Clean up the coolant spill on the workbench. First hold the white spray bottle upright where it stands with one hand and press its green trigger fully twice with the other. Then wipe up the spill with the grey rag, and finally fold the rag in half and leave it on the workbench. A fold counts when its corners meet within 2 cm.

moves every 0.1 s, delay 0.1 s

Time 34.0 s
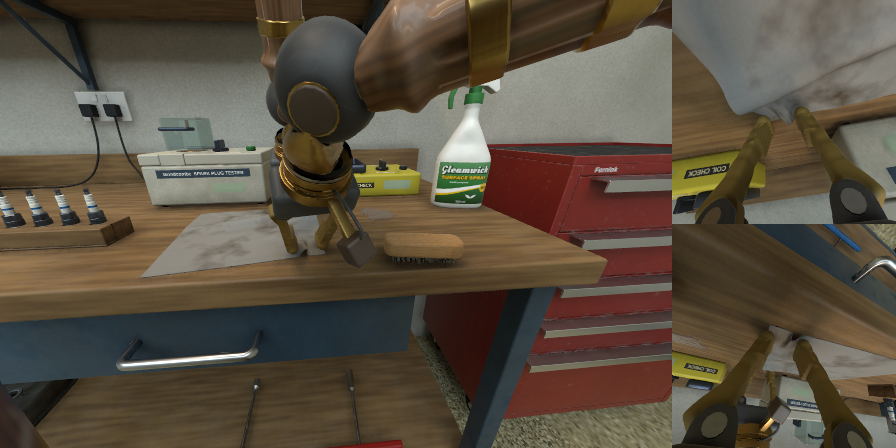C522 R490537327481581556405500468020e559473254 L479538374491588547402500481021e480425303

R496504499500500499490e500515501 L496505498499501500490
R496504499499500499492e502517500 L496505498500501500491
R497504499499500500495e502519500 L497505498500501500494
Re502517500 L497504498500500500500
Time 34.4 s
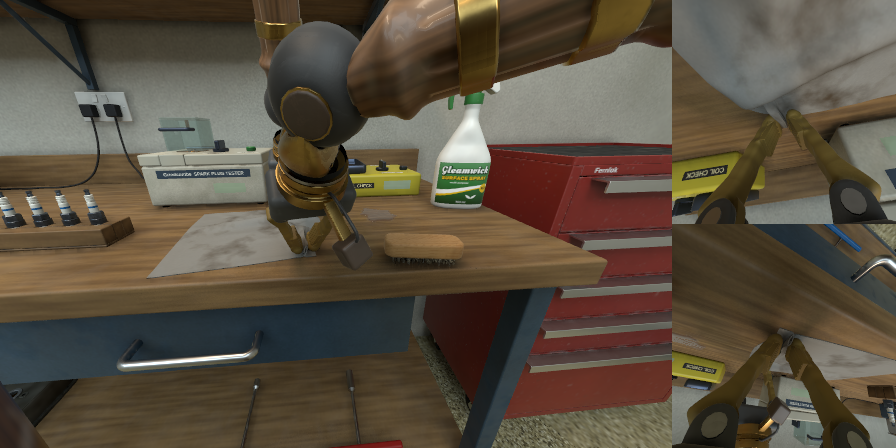C522 R489538327482581556405500468004e559475255 L478538374491588546402500482005e479425304

R498503498
L498504498
hold
hold
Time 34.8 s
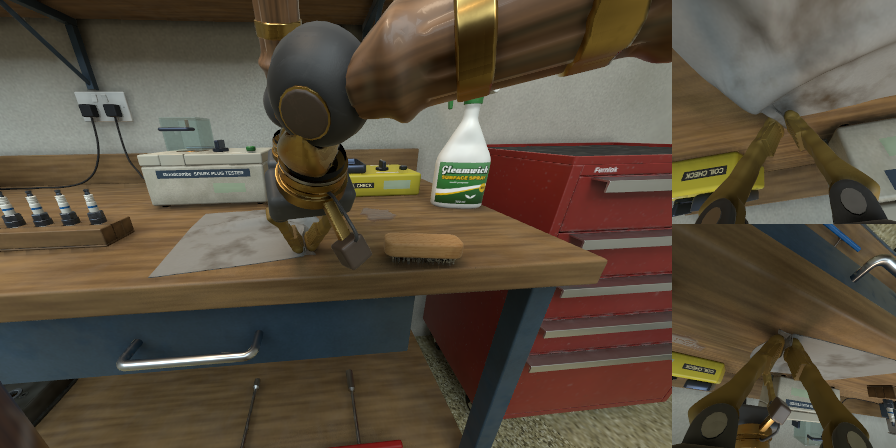C522 R489538327481581556405500468002e559478255 L478538374491588546402500482003e479426304

R500503499 L502504499500501500500
R502503500 L506503500500502500500
R506502502 L515503502501504500500
R510502504500501500500 L523503504501506500500
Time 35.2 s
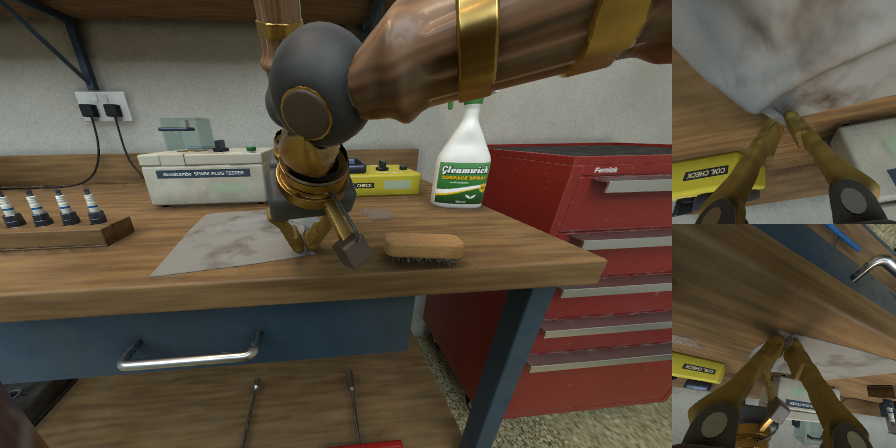C522 R489538327481581556405500468002e560478254 L480538375492588547401500483003e479426304

R515502506500502499500 L532502507501507500500e497515516
R518501507 L537502508501509500500e495516519
R519501507499502499500 L541501509501509500500
R520500507 L542501509502510500500
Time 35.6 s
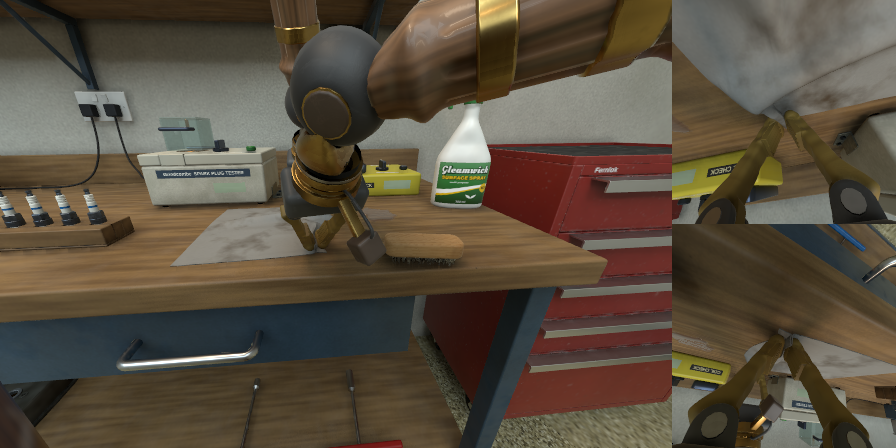C522 R494538329482581556405500470002e562477254 L490538378495587548400500491003e480427305

R520500507500502500500 L543500508502510500500
R519500506 L542500507502511499500
R517499505500502500500 L542500504502511499500
R516499504500502500500 L540500501502512499500
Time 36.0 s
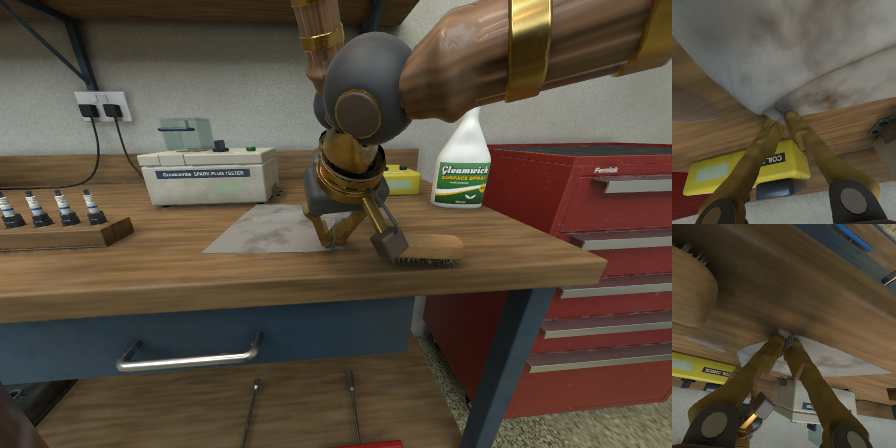C522 R499538331483581556404500471002e564477253 L502538381500587550400499501003e480429307

R514499503500502500500 L539500498502513500500e504522514
R513500502500502500500 L539500495502514500500e505521513
R512500502500502500500 L539500494502514499500e505522514
R512499502500502500500 L538500493501514499500e504522515
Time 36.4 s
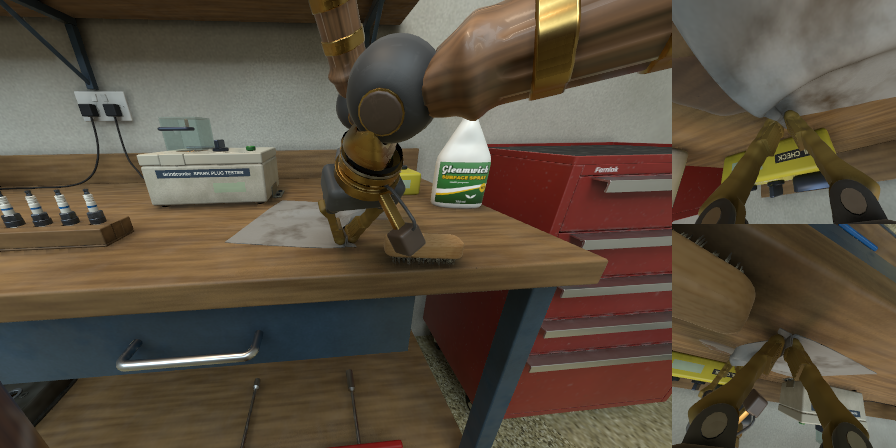C522 R505538333484581557404500474002e567477252 L516538381508586551401499516003e482432308

R512500501500502500500 L537500493501514499500e503523515
R511500501500503500500 L537500491501514499500e503523515
R510500501 L535500489502514499500e504522514
R508499500500503499500 L535500486502514499500e505521512
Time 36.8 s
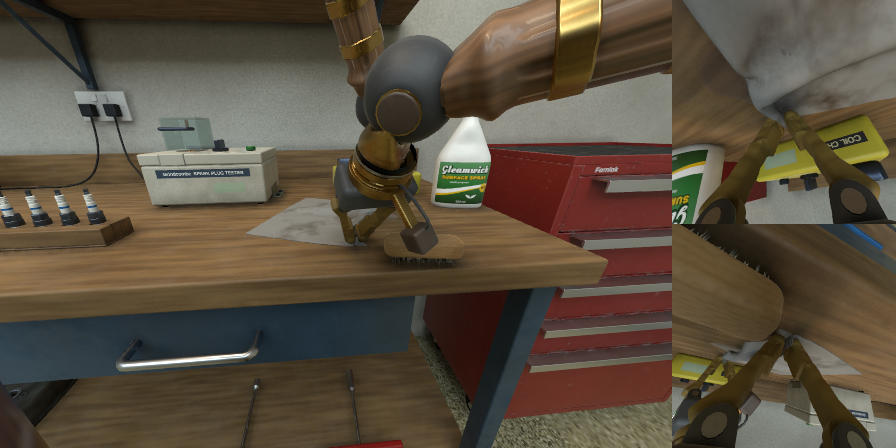C522 R509538334486581557403500476002e569477251 L528538379516585550405500530003e484434309

R507500500 L532500484502514499500
R506499499500502500500 L531500481502514499500
R506500499500502500500 L530500479502514499500
R505499498500503500500 L530500478502514499500
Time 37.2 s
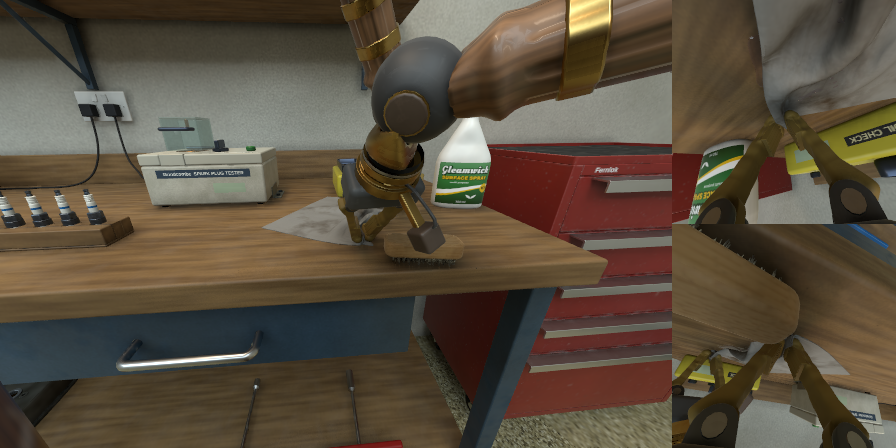C522 R511538335487581557402500478002e570476250 L538538375523584549410500544003e486435307

R504498498 L529499478502514499500
R503495498500502500500 L527496478501513499500
R503490498500502500500 L525491479501512499500
R503484498500502500500 L522485481501511499500e494511512
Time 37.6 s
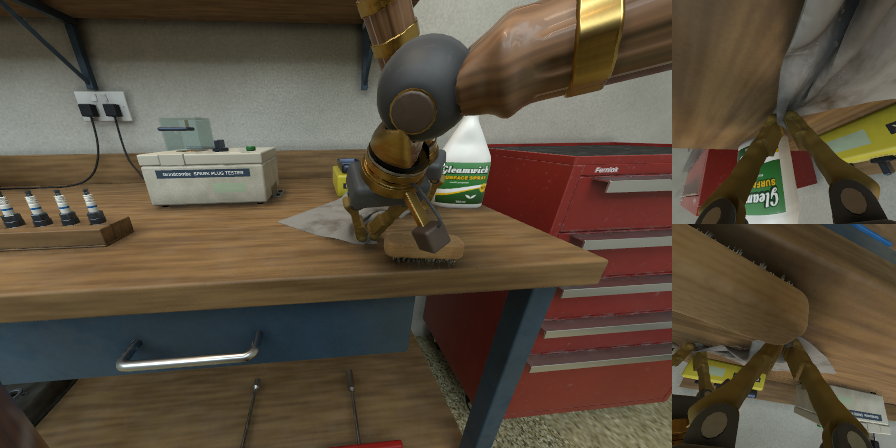C522 R513537335489581558402500481002e570476250 L547537370530584546417499556003e487435307

R502477499 L518478482501509498500e492507511
R501472499501501500500 L516473483501508498500e489504511
R501469499501501500500 L514469483501507499500e486503513
R500466499 L513466485501506499500e485504514
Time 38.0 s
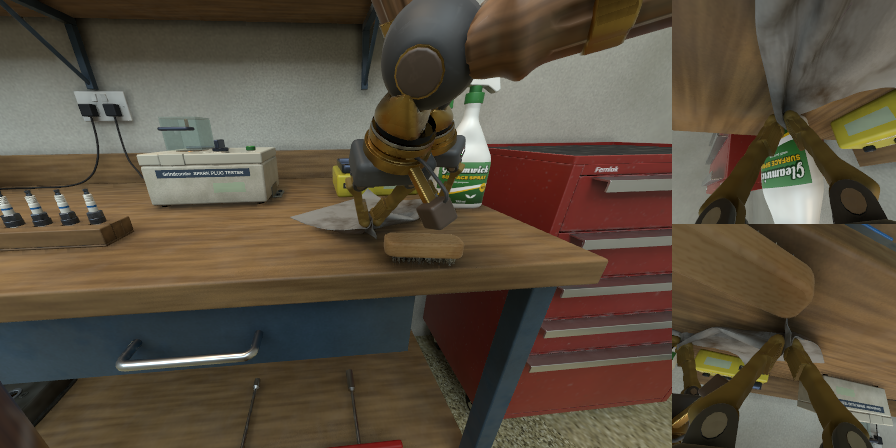C522 R513529335490580558402500482002e571471250 L553529365536583544423500564003e484432306

R500464499501501500500 L512464486501506499500e484504514
R500461499501501500500 L510461487501505499500e485504513
R499457499501502500500 L509458487501505499500e485503512
R499454499 L508455487501504499500e486502511
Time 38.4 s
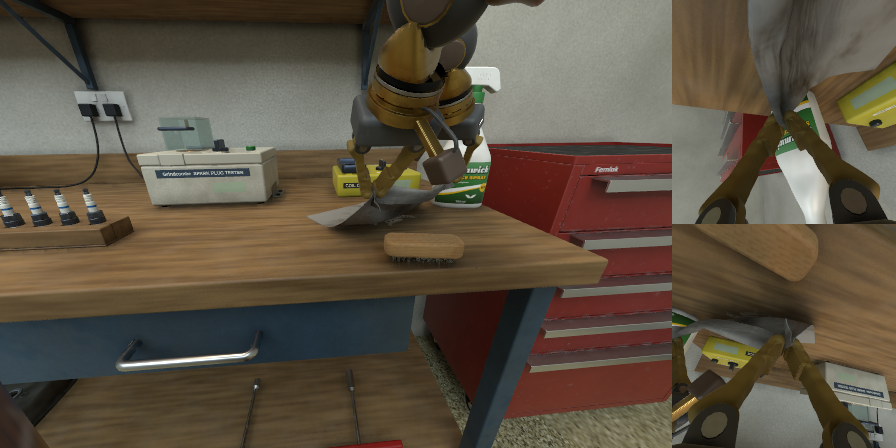C522 R514517335490580559401500484002e571465249 L557517362539582542426500568003e478427306

R499452498501502500500 L507454487501504499500
R499451498502501500500 L507452488501504499500
R499450498502501500500e498488498 L507452488501504499500
R499450499502501500500e497489498 L507452488501504499500
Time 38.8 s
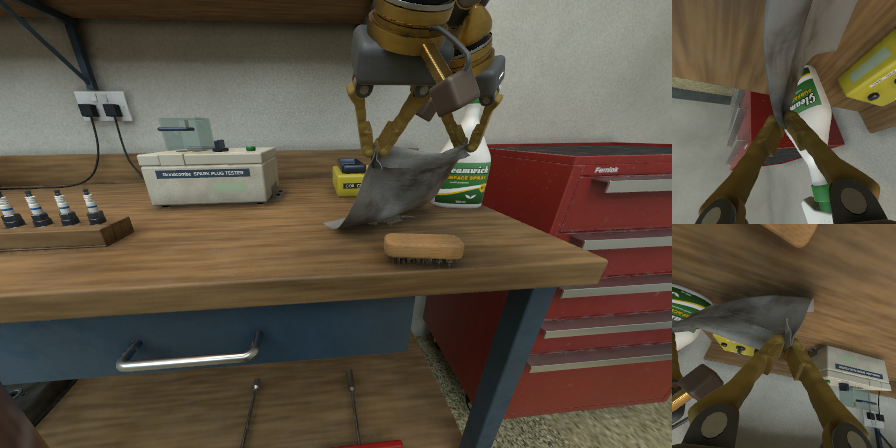C522 R514504335491579561401500485002e571459248 L559505359541581541429500571003e473424306

R499453499e495489499 L506455489
R499459499501501500500 L505460490500503500500
R498468498501501500500 L503469492
R499478498 L502478494500502500500
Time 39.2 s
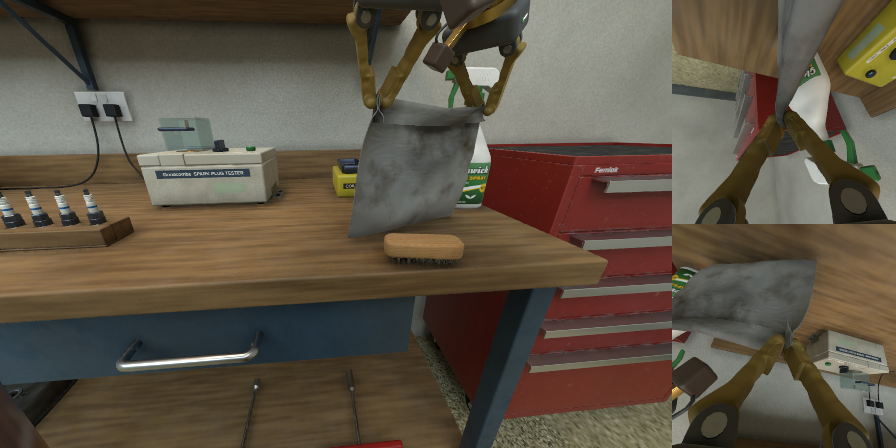C522 R514490335492578562401500486002e570453246 L561491356543581540431500573003e468421305

R498486499 L501488496
R499493499 L500493497
hold
hold
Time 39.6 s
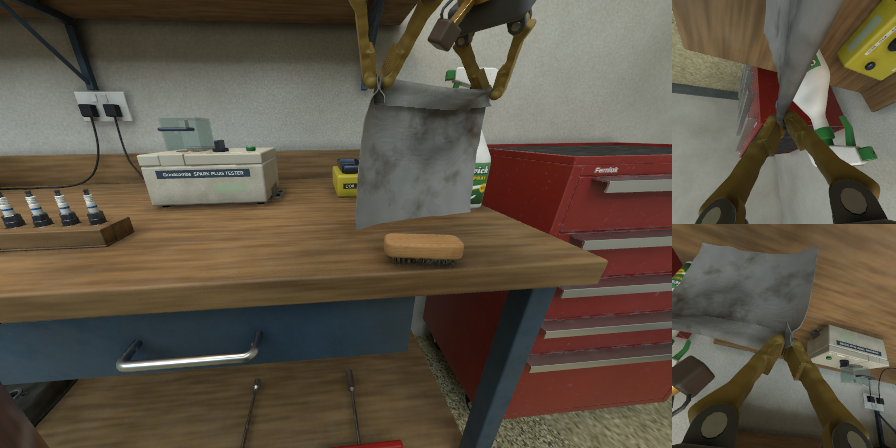C522 R514485335492578562401500487002e568450246 L562487356543581540432500574003e467420305

hold
hold
hold
hold
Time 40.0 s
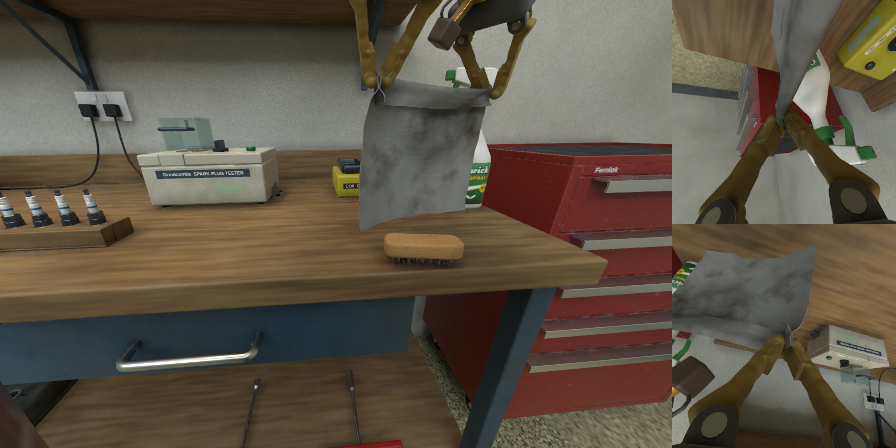C522 R514485335492578562401500487002e568450246 L562487355543581540432500574003e467420305

hold
hold
hold
hold
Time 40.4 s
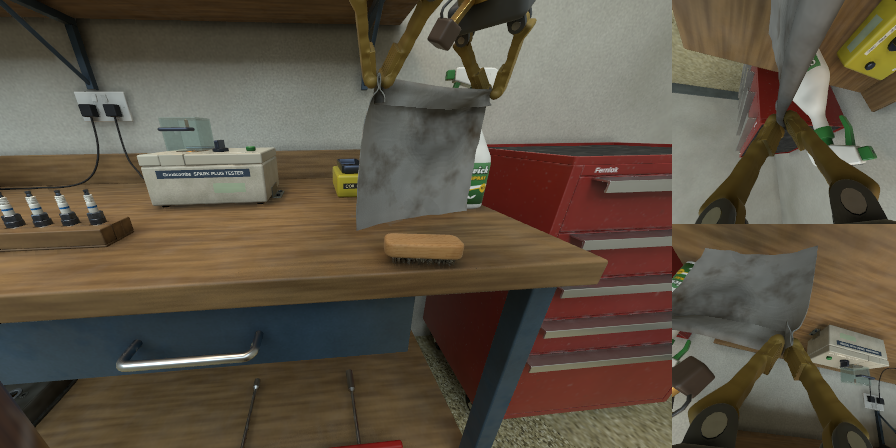C522 R514485335492578562401500487002e568450246 L562487355543581540432500574003e467420305

hold
hold
hold
hold
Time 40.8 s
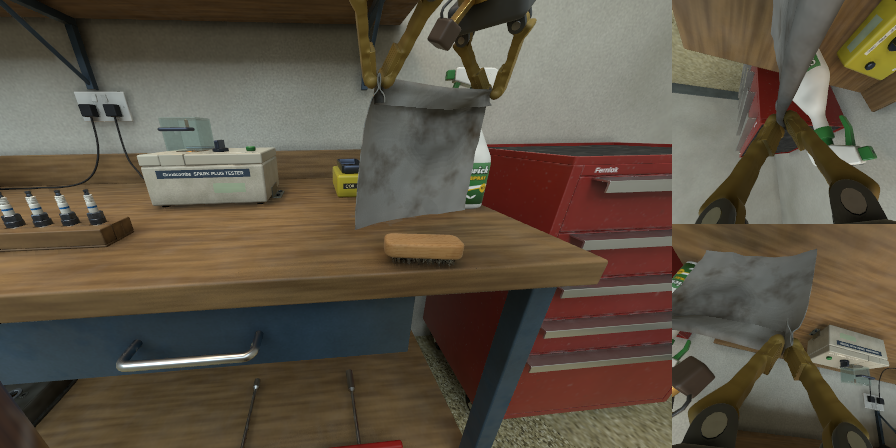C522 R514485335492578562401500487002e568450246 L562487355543581540432500574003e467420305

hold
hold
hold
hold
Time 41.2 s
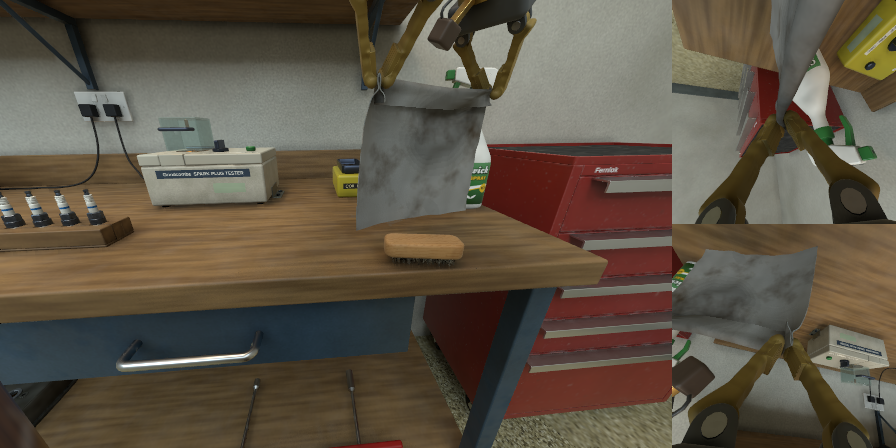C522 R514485335492578562401500487002e568450246 L562487355543581540432500574003e467420305

hold
hold
R499502498 L498502499
R498505498 L497506500501499500500
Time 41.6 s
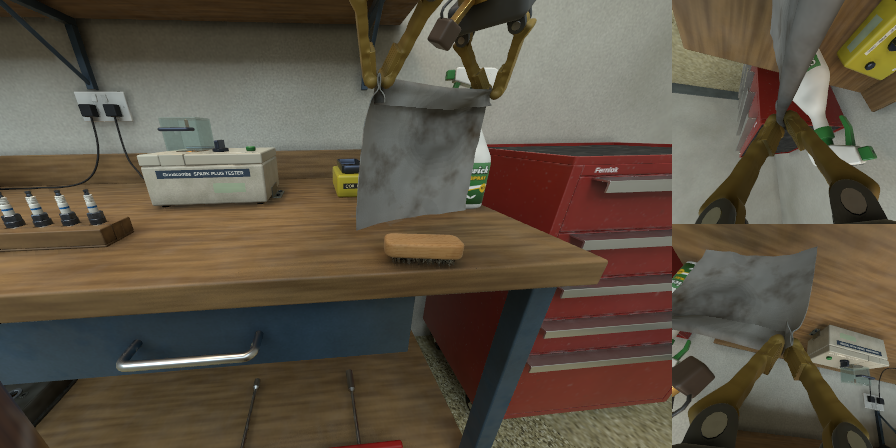C522 R514485335492578562401500487002e568450246 L562487356543581540432500574003e467420305

R497511499 L495512502
R496516499501499501500 L493518505501498499500
R495519499 L489522508500497499500e515516510
R494520499501498501500 L487524510500495500500e515517510
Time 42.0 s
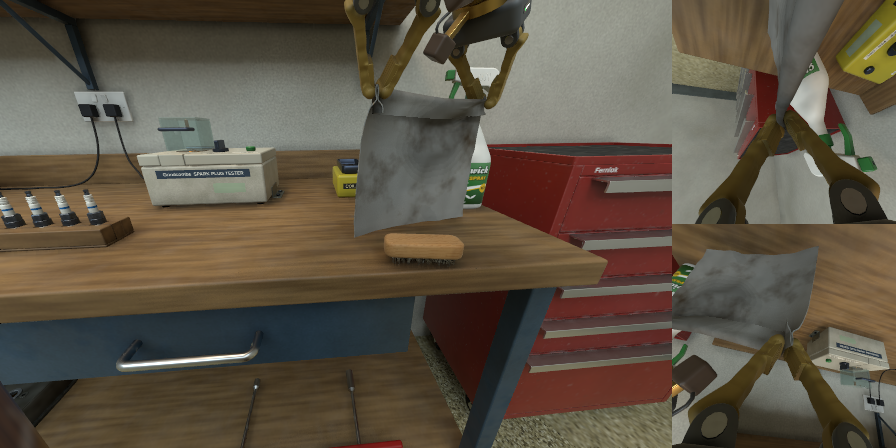C522 R513490336491578563401500486002e569452246 L560492357543581541431500572003e467421305

R494517499500498500500 L484522512500493500500e515516509
R493514498500497500500 L481519514500492500500e513516510
R493511498500497500500 L479516516500491500500e511516511
R493508498500497500500 L478514516500490500500e510516511
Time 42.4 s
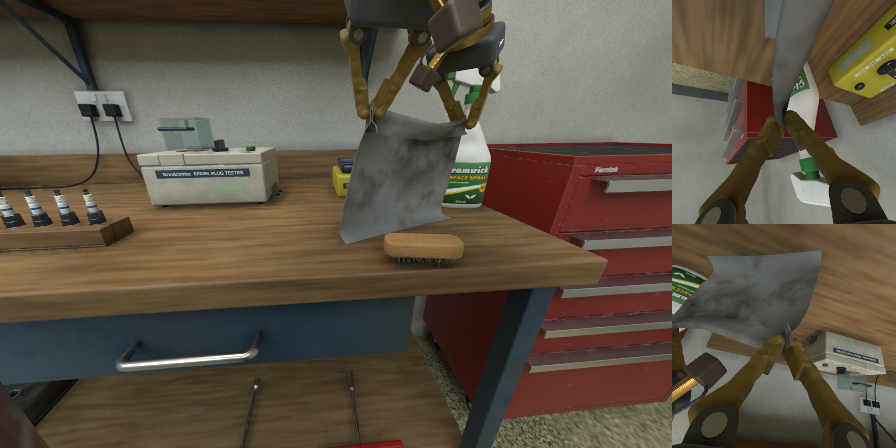C522 R511495336489577562401500484002e569455247 L555499362539581544426500567003e468421305

R493506498500497500500 L478513517500490501500e510516512
R493506498500497500500 L477513517500489501500e511516512
R493506498500497500500 L475511517500489501500e510516512
R492506498500497500500 L474510517500488500500e508515511
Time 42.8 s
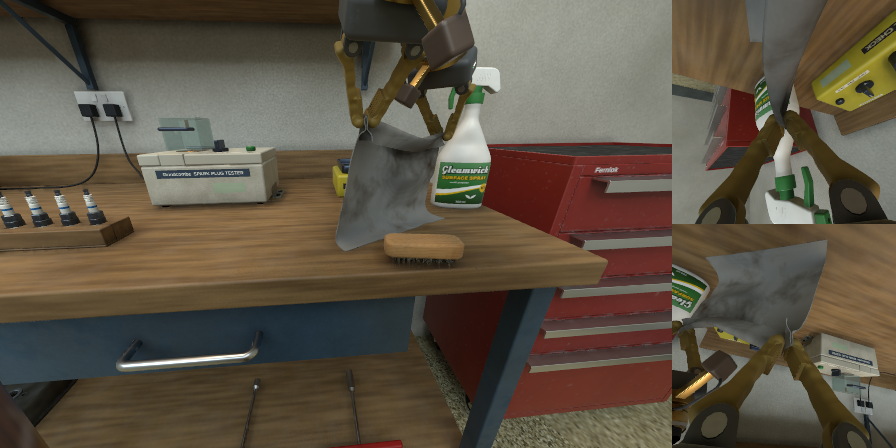C522 R510497336488577562402500481002e569456247 L549503367534581547419500559003e469422305

R492505498500497500500 L471507517499488500500e506514511
R491504498501497500500 L468505516499487500500
R491503498501496500500 L465502515499486501500
R491503497501496500500 L463501515499486501500
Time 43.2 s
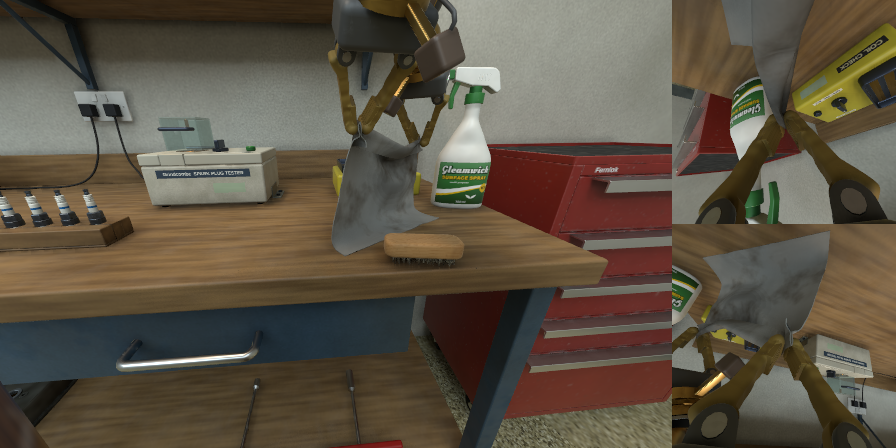C522 R508499336486577562403500478002e569457248 L540505373528582550412501548003e468421305

R491503497501496500500 L462500515499485501500
R491503497501496500500 L461499515499485501500
R490504497501496500500 L460499514499485501500
R490503497501496500500 L458500512499485501500e498509510
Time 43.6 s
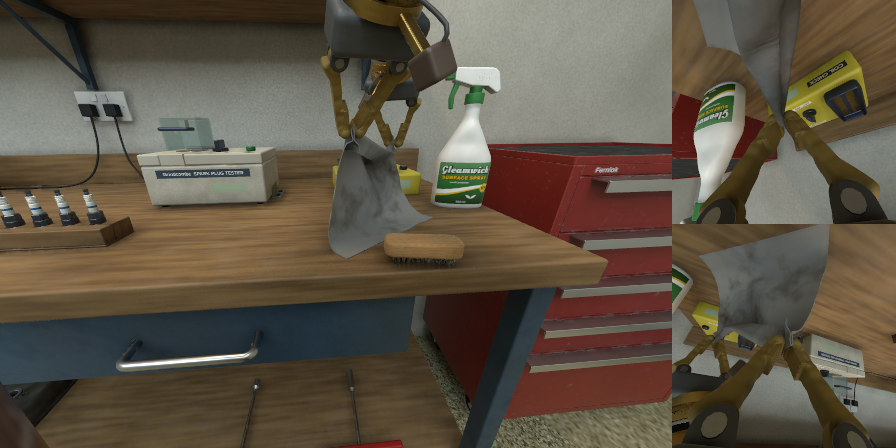C522 R505500335482576562404500473002e568458248 L527506379517583553405500531002e464420305

R490504496500496500500 L456500509499485501500e498507508
R490504496500496500500 L454500507498485500500e497506507
R490505495500496500500 L452500503498485500500
R489505495501496500500 L450501500498485500500
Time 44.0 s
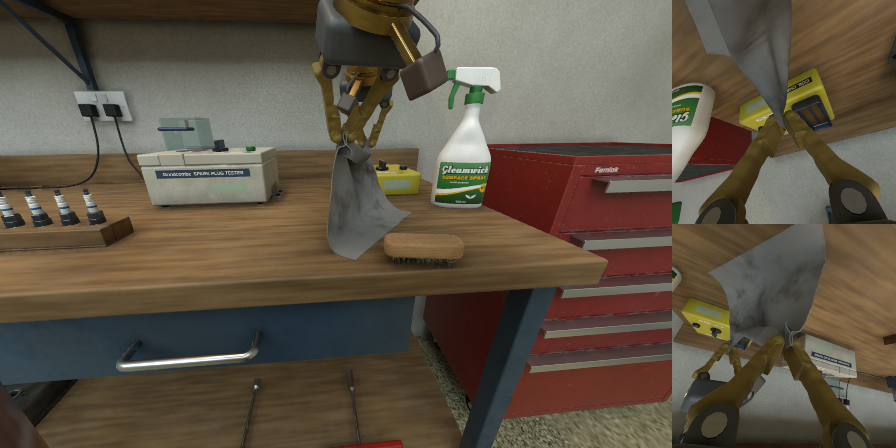C522 R502501335480576561405500469002e568459249 L515506382510584553401500517002e461418305

R489505495501496500500 L449501498498485501500
R489505495501496501500 L449502497498485501500
R488506494501496501500 L449503496498485501500
R486508493501496501500 L449505495498485500500
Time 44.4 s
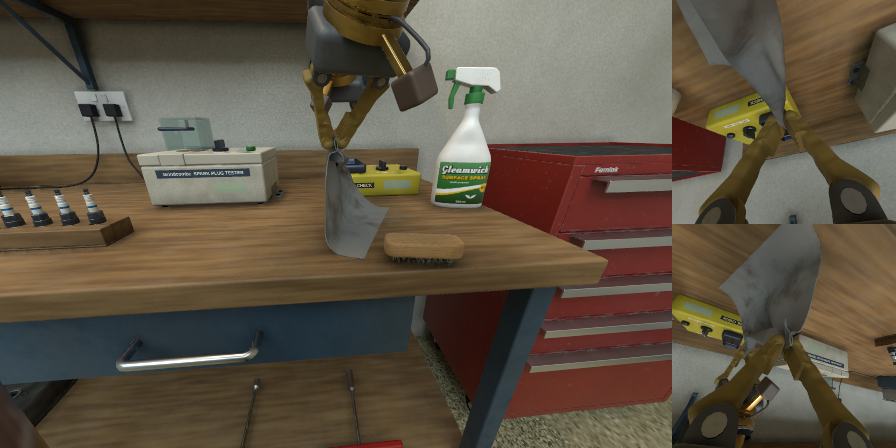C522 R499503334477576561406500465002e567460249 L499507381501585552400501501002e456416303

R483511492501496500500 L451507493498487500500e496504506
R480513490501496500500 L453510490498488500500
R477516489502497500500 L456514488498489500500
R475519488502497501500 L457516486498490500500
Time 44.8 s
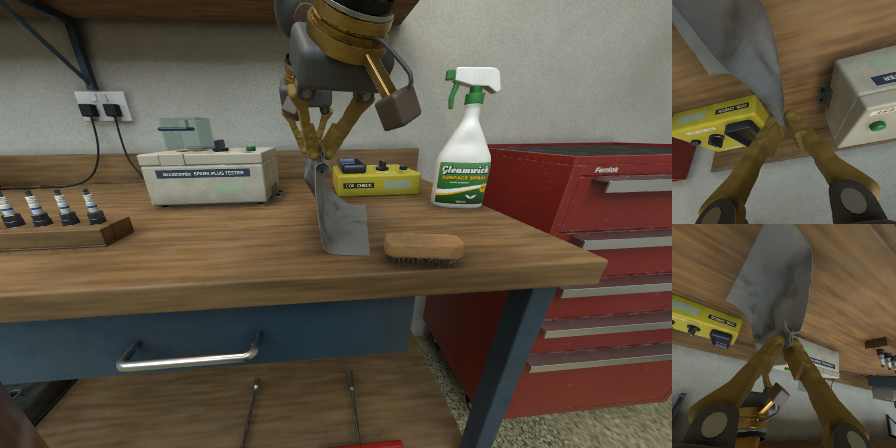C522 R494507332474575561408500461002e566462250 L484509379494587550401501487002e451413301

R474520487502497501500 L458518484498490500500
R474521487502497501500 L458518484498491500500
R473521486502496501500e493521506 L459519483498491500500e506507509
R473521487e493521505 L459519484498491500500e507508509
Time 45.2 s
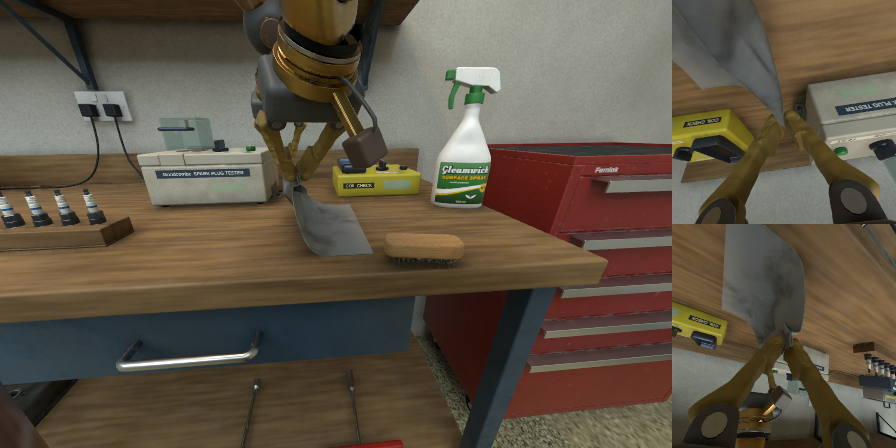C522 R485514328471573562409500458002e563466252 L470516374489588546403501475003e449412299

R475519488501497501500e493520505 L461517485498492500500e509508510
R478517488501497500500e494517504 L466515486499493500500e507509511
R483513491 L473512489499494500500e506509512
R487509493501498500500 L481509491
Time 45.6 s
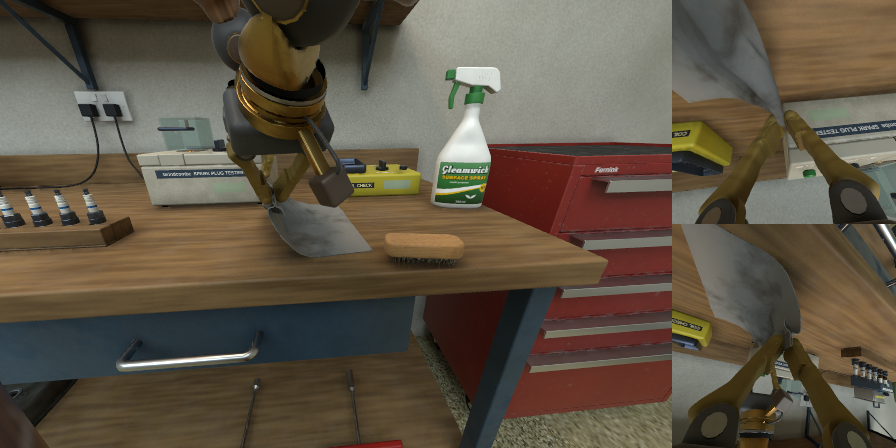C522 R479519325469572562411500455002e560469253 L460520371486589544405501468003e450412298

R493505495 L489505495
L494502497500499501500
hold
R499500498
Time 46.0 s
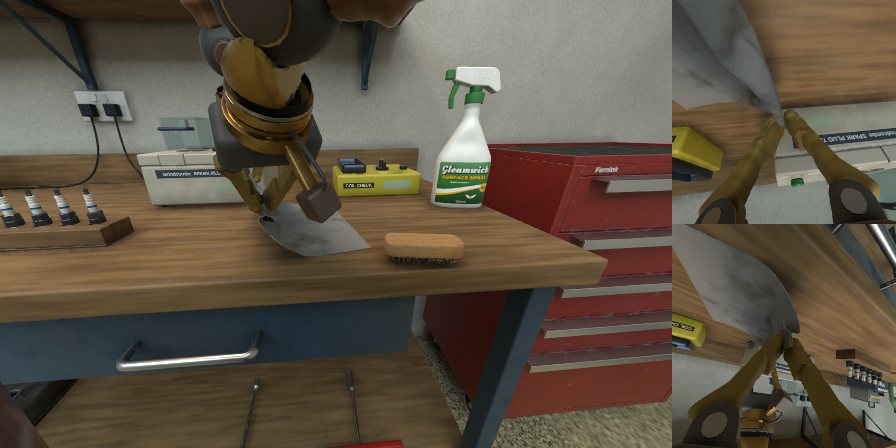C522 R477521323468572562411500454002e559471254 L456522369484589543406500465003e451412298

hold
L499500498
hold
hold
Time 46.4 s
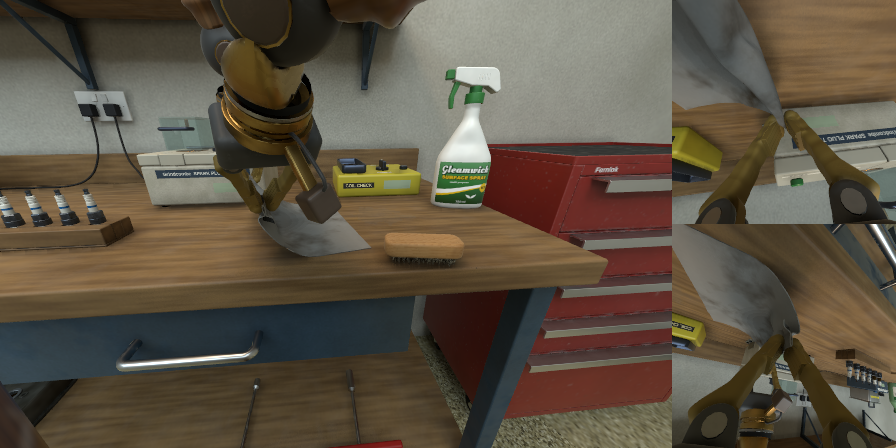C522 R477521323468572562411500454002e559471254 L456522369484589543406500465003e451412298

R502500499 L502500500
R506500500499501500500 L507500501500501500500
R513500502499502499500 L515499504
R519500504498503499500 L523499506500502500500
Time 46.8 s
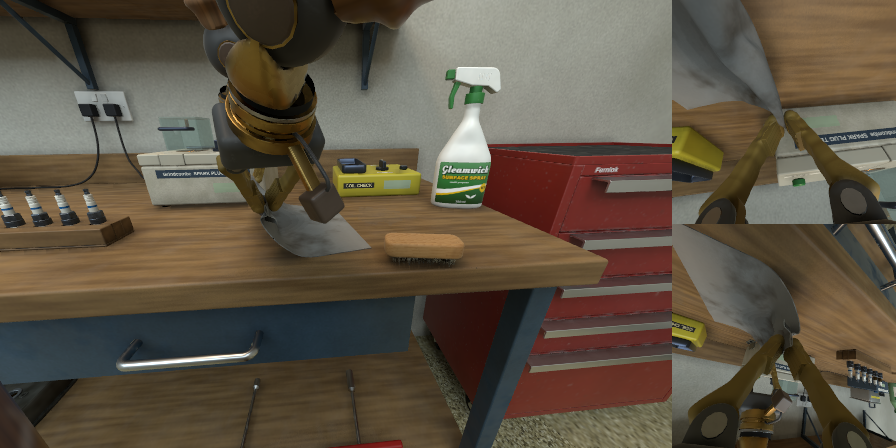C522 R478521324468572562411500455002e560471254 L458522370484589543406500465003e451412299

R525500506497504499500 L531499509501503500500
R530500508497504499500 L537500511501504500500
R533501509496504499500 L540500512501505500500
R533503509496504498500 L540502512501505500500e519522523
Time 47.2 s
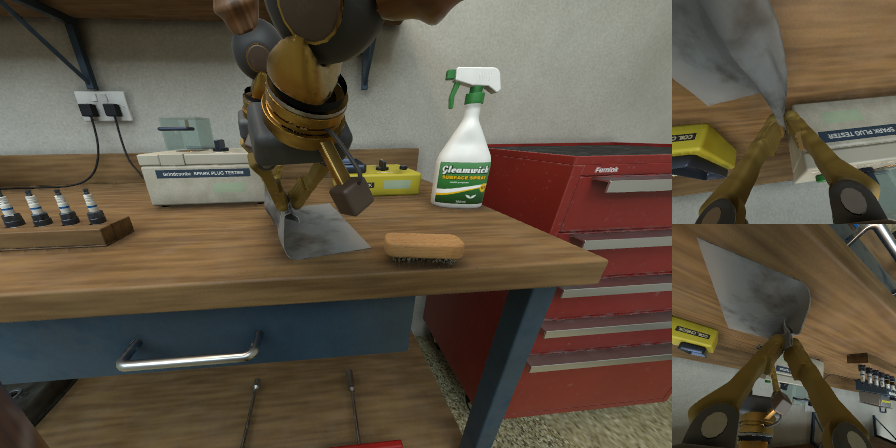C522 R486521326471574561409500458002e563470253 L467522373485589544405500468003e453414301

R532506508496505498500 L539505511501505499500e521524523
R530509507497505498500 L537508511501505499500e524526523
R529513506497505498500 L535512510501504500500
R527516506497504499500 L533516509501504500500
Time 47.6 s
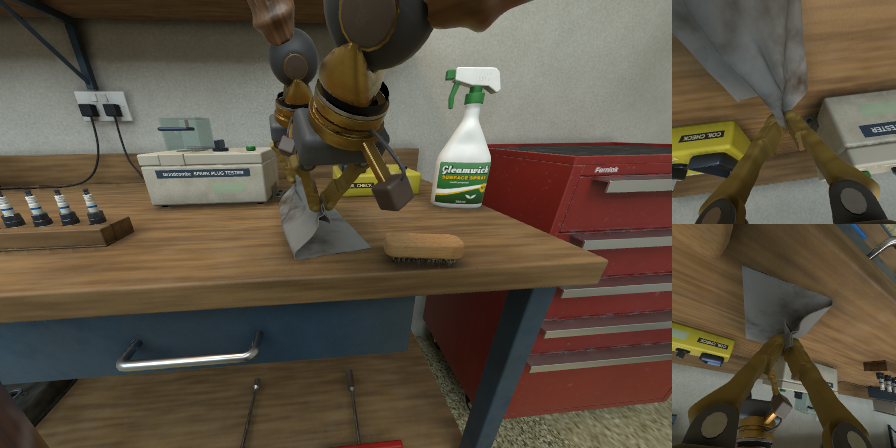C522 R497524330476577559407500463002e568470251 L481524378488588545404500473003e460419305

R524519506497504499500 L531519508500504500500
R522520505497504499500 L528520508500504500500
R518521504e504520500 L523520506
R514521502498503499500e503520500 L517520504501503499500
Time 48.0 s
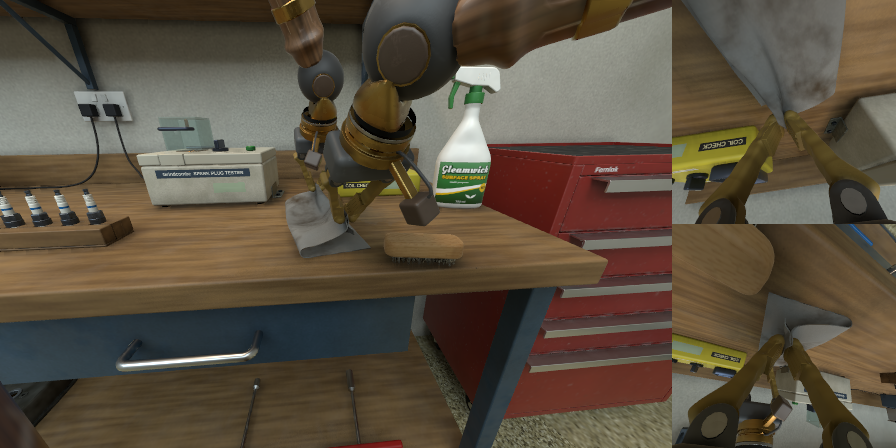C522 R504529332479579558406499467002e570472250 L490530381489589545403500477003e464423309

R509520500e503521500 L511519502
R505517499499501499500 L506517500
R501514498 L502513499
R500509499 L500509498
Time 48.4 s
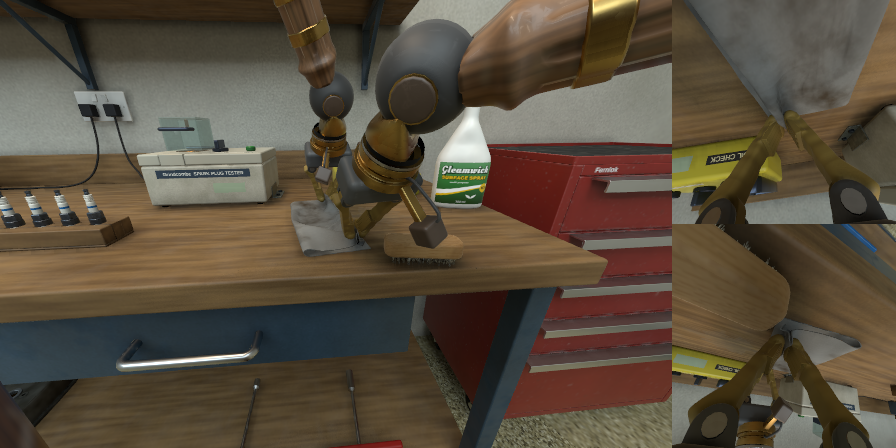C522 R507536333481580557405500468002e571476250 L494536382490588546402501478003e470428311

R499505498 L499505498
R499502498
hold
hold
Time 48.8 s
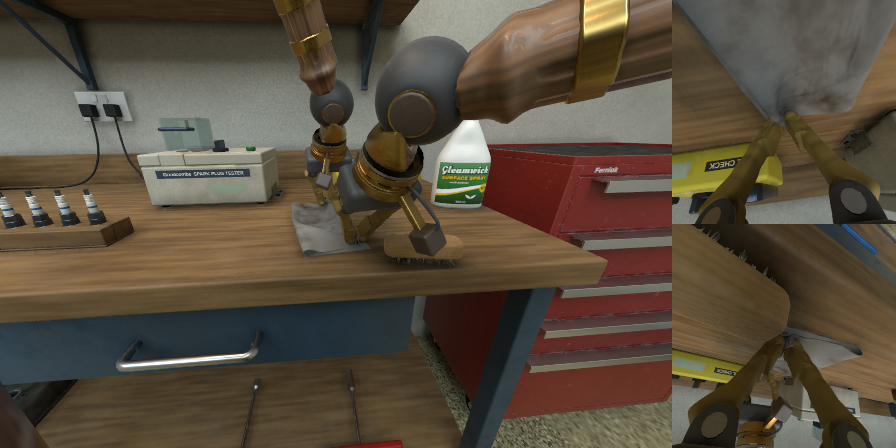C522 R507538333481580557405500468002e571477250 L494538382491588546402501479003e471430312

R499499498500500500532 L499498498500500500531
R499497498 L499496497
R499496497 L499495497
R499496497 L499496497
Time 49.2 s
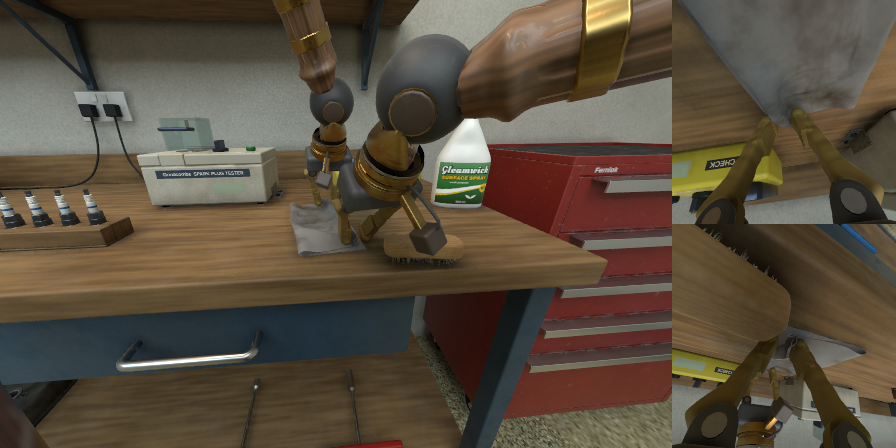C522 R508537333481580557405500468026e571477250 L494537382491588546402501478029e471430312

R499496497 L499496498
R499494497 L500495498
R499490498 L499489498
R499483498 L499483498
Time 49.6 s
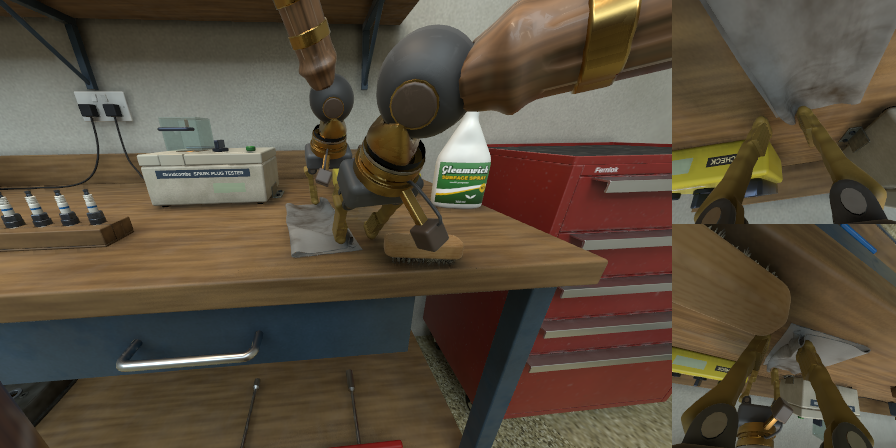C522 R507535333481580557405500468034e571476250 L494536382490588546402501478034e469428311

R499473498 L499473498e491500503
R499466498 L499467498
R499472498 L500472498
hold
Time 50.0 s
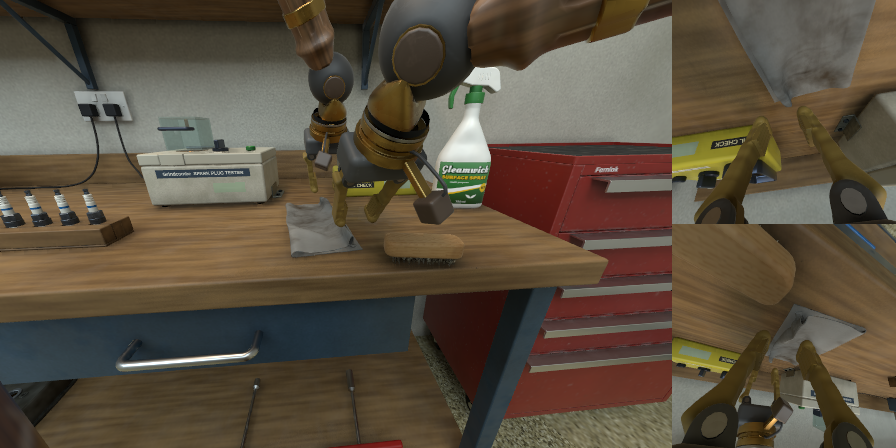C522 R508528333481580557405500468034e571472250 L494528382491588546402501478034e466425310

L499493499
hold
R499499498
hold
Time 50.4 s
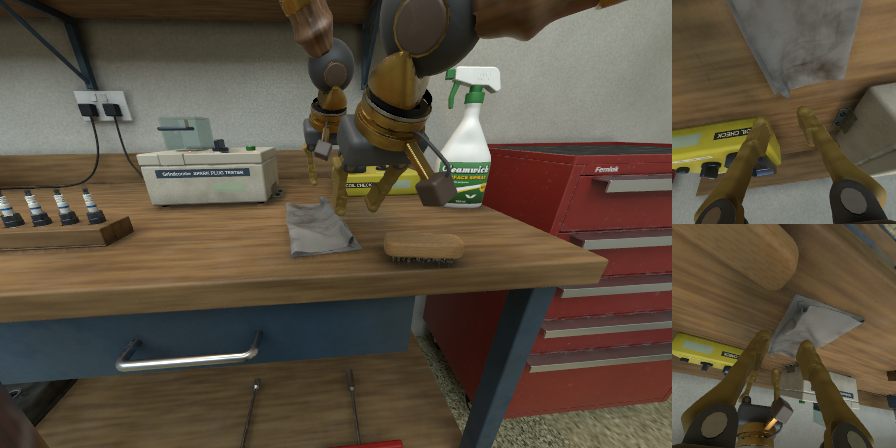C522 R508525333481580557405500468034e571470249 L494525382490588546402501478034e464423309

L499499498
R499499498500500500540 L499499498500500500540
R501496495500500500540 L497496497500500500540
R504491491500500500540 L495491496500500500540
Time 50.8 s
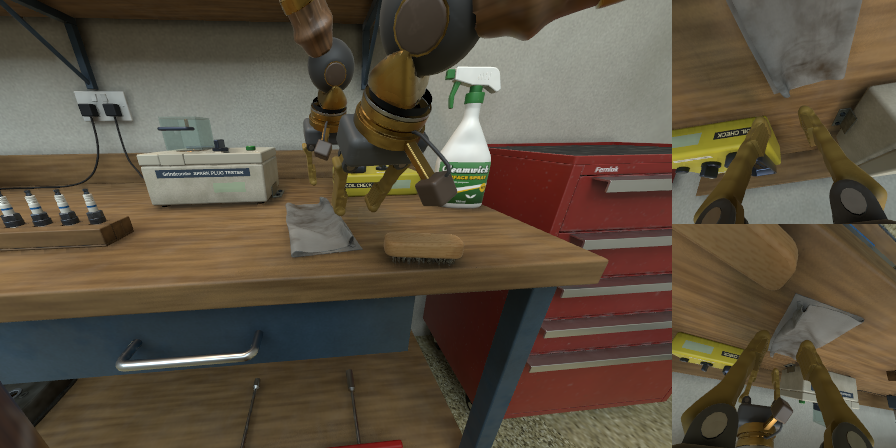C522 R508525333481580557405500468048e572470249 L494525382490589546402501478052e464423309

R510484485500500500540 L490484493501500500540
R514477478500500500533 L486476491501500501528
R520469472 L482469488
R523463467e532486477 L479463487e480489493
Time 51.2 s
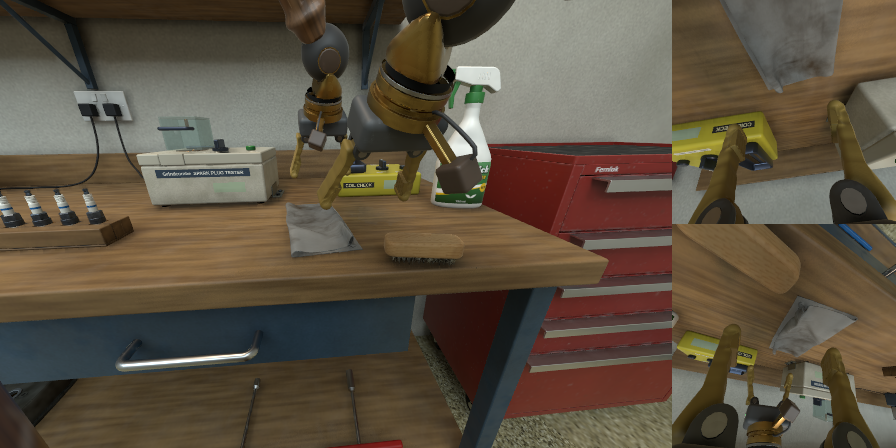C522 R512519327481580557405500468100e577465245 L490519380490588546402500478100e459419305

R525460464e534485473 L477460485500500500500e476488491
R526459462e533485471 L475459485e474488490
R526458462e532484469 L476458485e474490490
R525459463e530485468 L475459486e475491490
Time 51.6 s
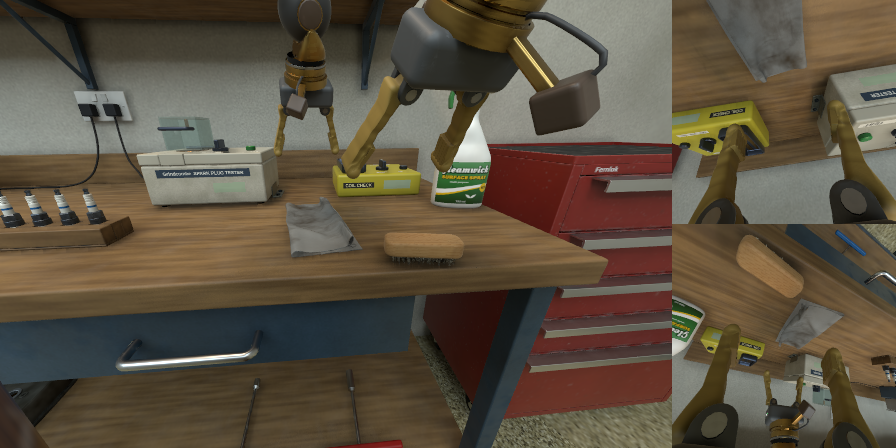C522 R520506317481580557405500468100e588458236 L483506376490588546402501478100e448412298

R524462466e526488470 L477462487e479494492
R521466469 L480466488
R516473476 L484474490
R511481482 L488481493
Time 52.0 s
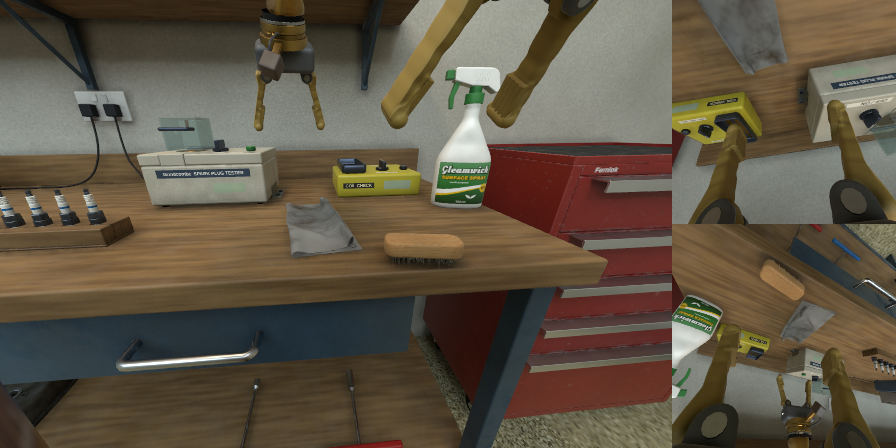C522 R527496308481580557405500468100e594453229 L478496372490588546402501478100e441408293

R506489489 L492488495
L496494497
hold
hold
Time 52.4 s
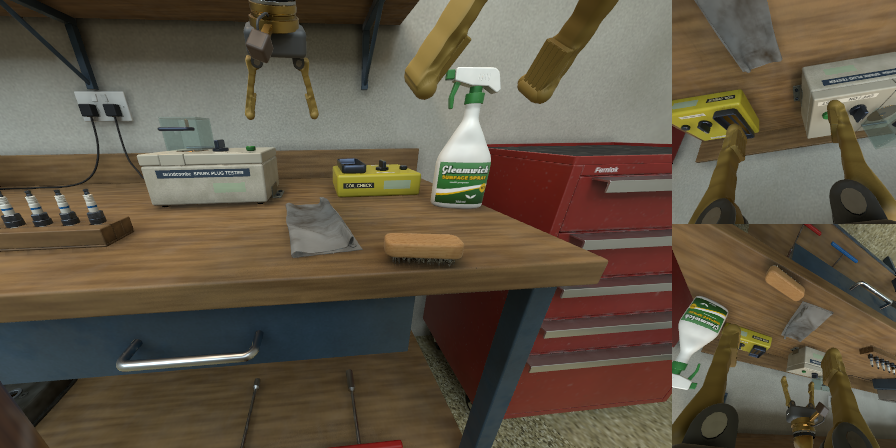C522 R530493305481580557405500468100e597451224 L475493371490588546402501478100e436407290

R498499499 L499499499
hold
hold
hold
